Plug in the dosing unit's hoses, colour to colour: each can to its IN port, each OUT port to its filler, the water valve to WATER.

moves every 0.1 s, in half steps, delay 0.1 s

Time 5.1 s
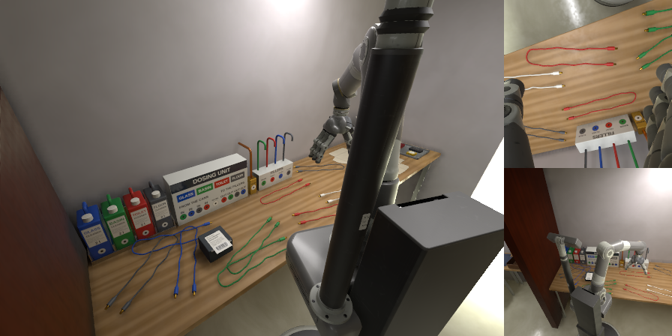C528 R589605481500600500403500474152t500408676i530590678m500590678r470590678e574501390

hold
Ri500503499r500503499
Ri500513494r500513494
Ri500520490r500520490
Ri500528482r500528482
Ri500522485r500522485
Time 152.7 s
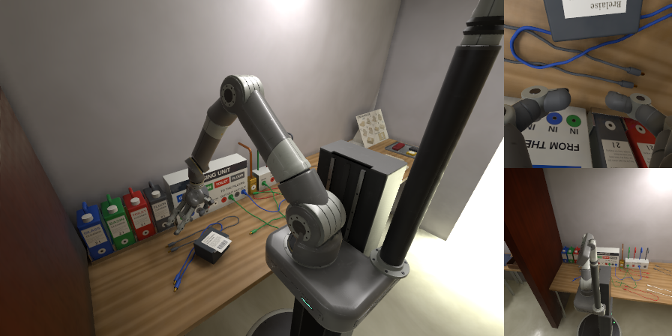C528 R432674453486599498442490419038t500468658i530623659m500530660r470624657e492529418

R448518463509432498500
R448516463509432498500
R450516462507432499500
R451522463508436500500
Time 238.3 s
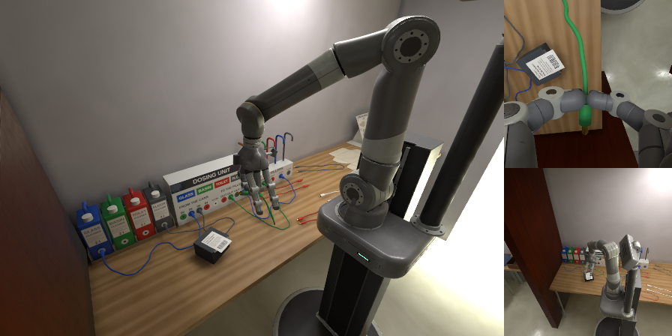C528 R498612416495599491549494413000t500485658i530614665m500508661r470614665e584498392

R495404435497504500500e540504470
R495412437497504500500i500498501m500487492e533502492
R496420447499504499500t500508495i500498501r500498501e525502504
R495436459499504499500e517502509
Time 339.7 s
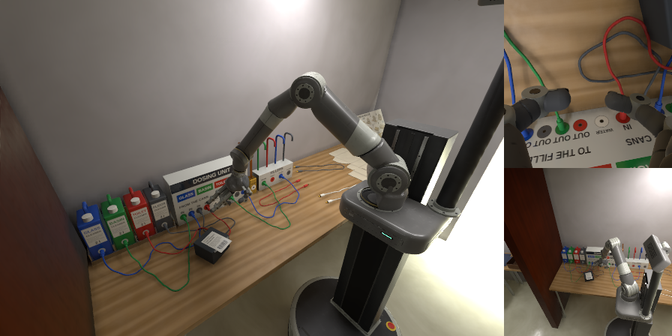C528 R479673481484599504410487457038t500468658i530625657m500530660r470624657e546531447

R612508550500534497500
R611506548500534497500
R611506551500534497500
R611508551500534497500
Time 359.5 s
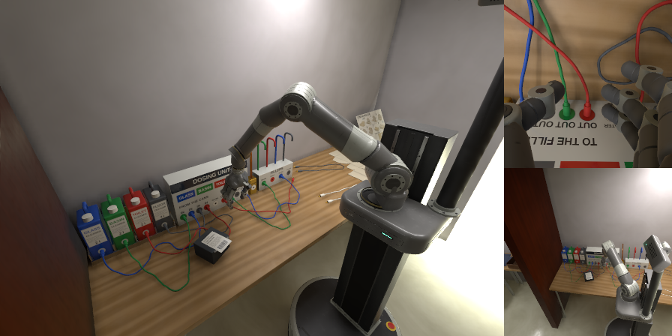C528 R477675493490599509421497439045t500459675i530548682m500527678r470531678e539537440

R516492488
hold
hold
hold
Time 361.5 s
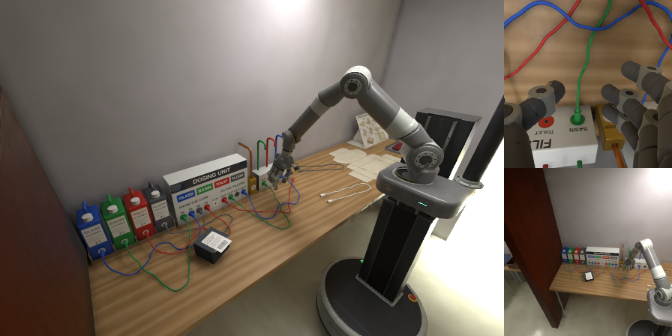C528 R539672530482598501420486441045t500459676i530548682m500527678r470531678e601531485

B481500500
R497502497500500500500 B492500500
hold
R499500499
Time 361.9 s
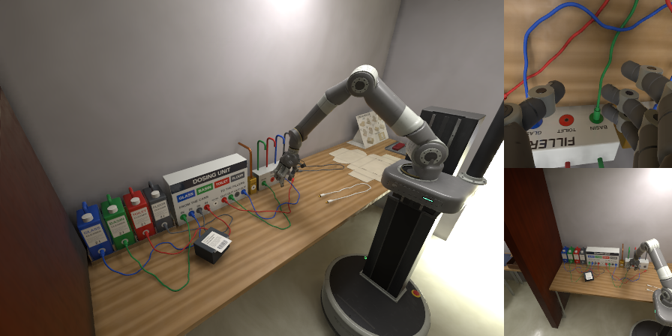C528 R547672536482598501420486441045t500459676i530548682m500527678r470531678e609531491

hold
hold
hold
hold
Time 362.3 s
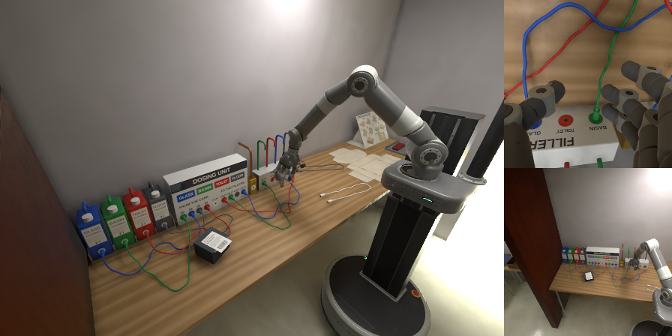C528 R546672536482598501420486441045t500459676i530548682m500527678r470531678e609531490

R510504520504498502500t500498492i500567483m500512489r500568496
R522510545508496503500t500503487i500576475m500508482r500594479
R533516570510494505500t500505483
R541520587512492505500t500507488m500498491
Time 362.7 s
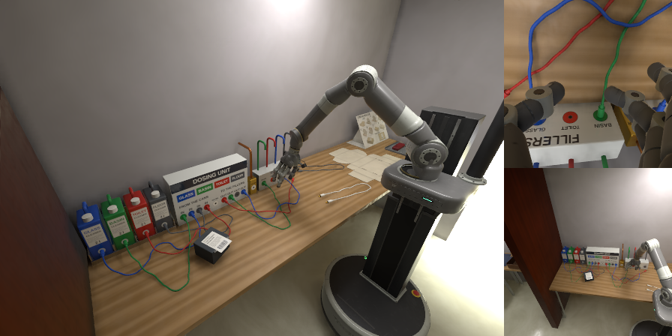C528 R548673541481598504421487440049t500460670i530598674m500532669r470583680e609531493

R546522599515492508500t500506493m500499497
R548524604517490509500i500503498m500496499
R550526606517490509500t500501502m500497499
R546528602517492509500t500498507i500497503m500487496r500496503
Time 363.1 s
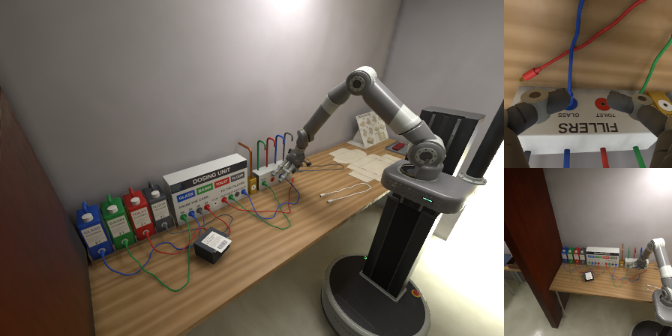C528 R558678562475596513427490433040t500468656i530624657m500532660r470624657e616533508

R537540583512492508500t500498502i500500501m500499500r500500499
R527554559508494506500t500501499r500501499
R515554532507498505500
R505544512
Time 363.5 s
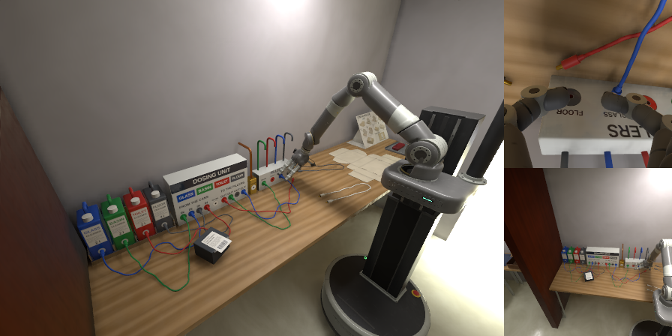C528 R566687581469593520431493428036t500467660i530625657m500527659r470623658e626541527

R499526499
R500508497t500500499
hold
hold
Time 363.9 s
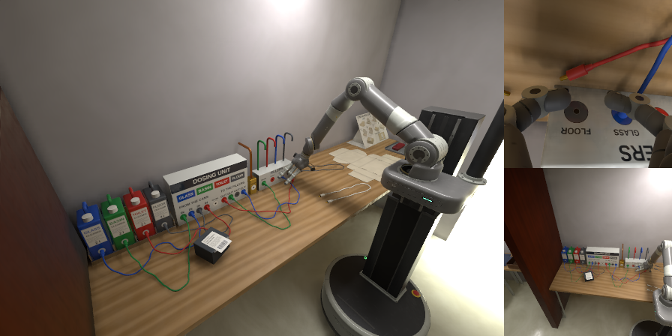C528 R567694582468593521431493428037t500468659i530624658m500529660r470625657e626546531

R499518496
R497538494500498500500
R499542496
R500536497
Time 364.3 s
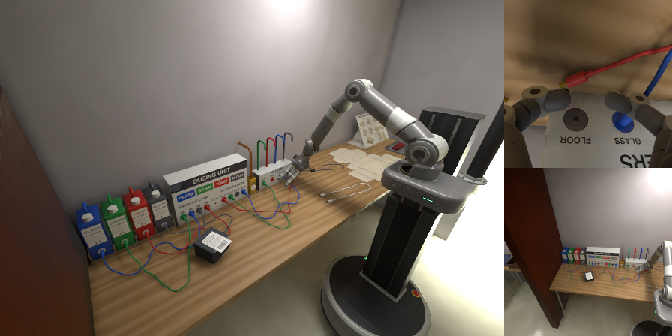C528 R567696582469593521431493428037t500468658i530624658m500529660r470625657e626549533

R500530497
R501526499
R501516499
R503506497
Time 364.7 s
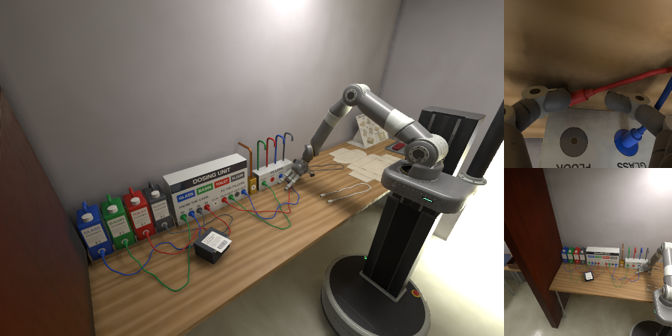C528 R567705581468592521432493427037t500468658i530624658m500529660r470625657e626554536

R516500491496496496500
R533500486493494493500
R543500482492492491500
R548500481492492491500
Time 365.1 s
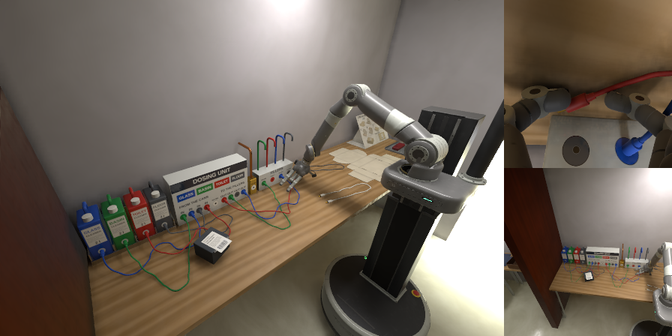C528 R570705579470594518433493426037t500468658i530624658m500529660r470625657e627553537

R549500480491498490500
R549500480491502490500e490484482
R548500478491506490500e487486482
R551500479491508490500
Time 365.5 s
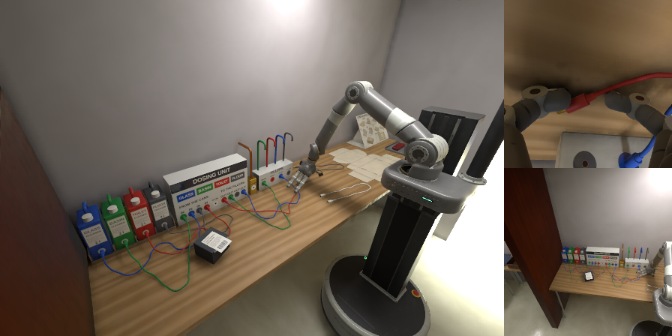C528 R581706575477597511435493425037t500468658i530624658m500529660r470625657e628550535

R546500483491512490500
R539500484492518491500
R522500488495522494500
R510500493497524497500
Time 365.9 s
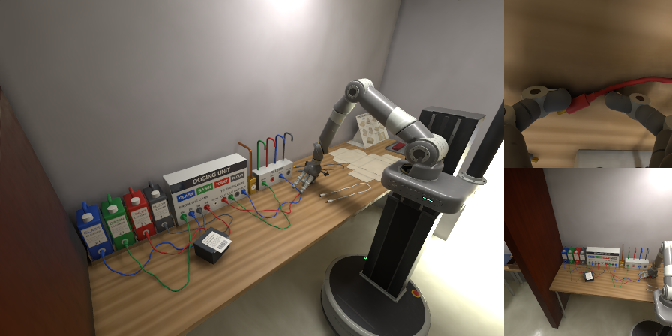C528 R592706571484599506427492432038t500468658i530624658m500529660r470625657e626547533

R506500497497526497500
R503500497499526499500
R501500499500526497500
R504500499500526497500
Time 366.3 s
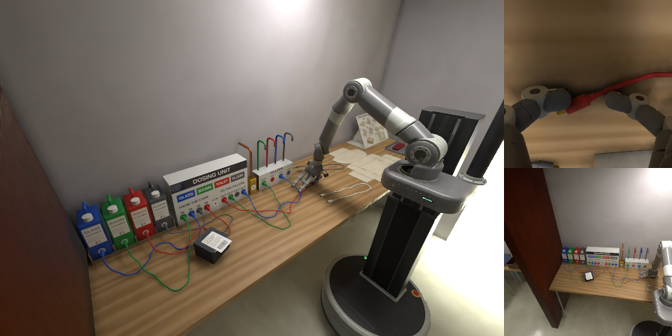C528 R593706570487599507415492448038t500468658i530624658m500529660r470625657e623547530

R501500499500526500500
R501500499500526500500
R503500497499526499500
R503500497499526499500
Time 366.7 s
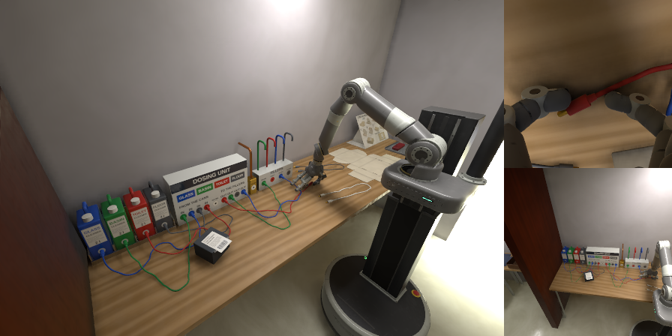C528 R594706569489599509406493466038t500468658i530624658m500529660r470624657e619547526

R501500499497526500500
R504500499497528500500
R504500499499528499500
R504500499499528499500
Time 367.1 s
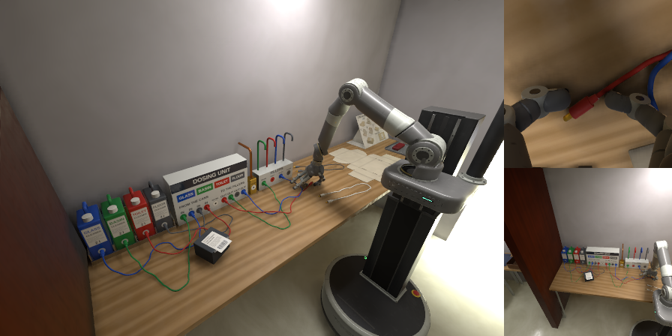C528 R595706569492599509401493485038t500468658i530624658m500529660r470625656e615547523

R504500499500528500500r500498502
R507500499500528500500r500497503
R506500500497528500500
R506502500497530500500r500496504e474512477
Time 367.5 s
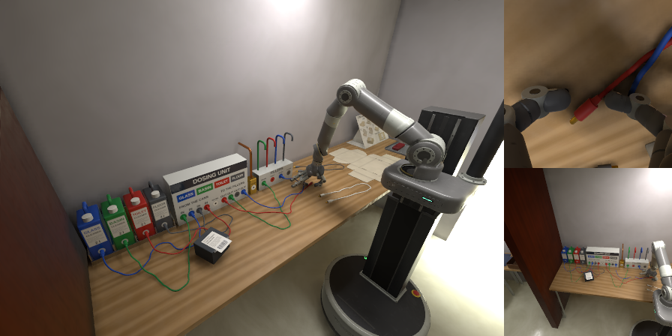C528 R595705568494599511400493505038t500468658i530624658m500529660r470627655e612548519

R506502500497530500500
R506500500499528499500r500497503
R506500500499528499500
R506500500497526500500
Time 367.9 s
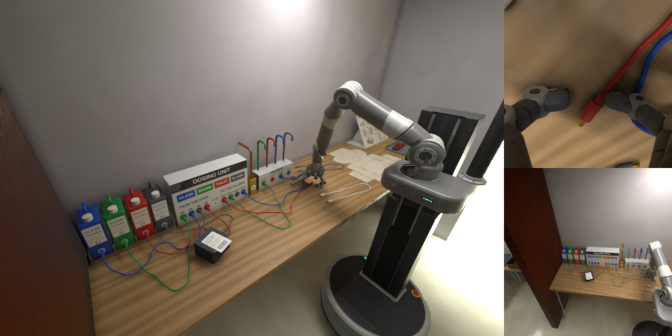C528 R596706568496599510403494523038t500468658i530624658m500529660r470626656e607549514

R506500500499516501500
hold
hold
hold
